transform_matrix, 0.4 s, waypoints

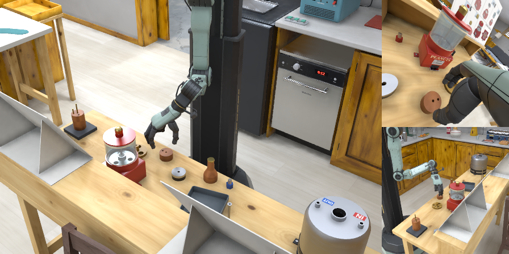R 459 -6 77, 0 -1 -100, 59 -81 1, 72, tips 19 10 149, 31 102 150, 8 102 150, -13 48 79. Base. Camera 1813 731 1237, -75 -34 -58, -41 91 -1
matrix: 0.808 0.589 0.001 0.459 0.589 -0.808 -0.012 -0.006 -0.007 0.010 -1.000 0.077; gripper: 0.072; thumb: 0.019 0.010 0.149; index: 0.031 0.102 0.150; middle: 0.008 0.102 0.150; ring: -0.013 0.048 0.079
base: 0.000 0.000 0.000

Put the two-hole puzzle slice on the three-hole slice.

matrix: 0.799 0.601 0.000 0.461 0.601 -0.799 -0.001 0.003 -0.001 0.001 -1.000 0.068; gripper: 0.073; index: 0.031 0.101 0.150; middle: 0.008 0.101 0.150; ring: -0.014 0.048 0.079
